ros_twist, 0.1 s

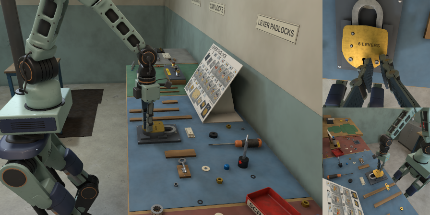R 429 -88 61, 1 1 -100, 36 -93 0, 17. Base. Camera 362 -1042 590, 11 90 -43, 99 -12 1

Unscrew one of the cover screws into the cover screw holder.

twist: {linear: {x: 0.000, y: 0.000, z: 0.000}, angular: {x: 0.00, y: 0.00, z: 0.00}}
gripper: {position: 0.009}
cmd_vel: {linear: {x: 0.000, y: 0.000}, angular: {z: 0.00}}
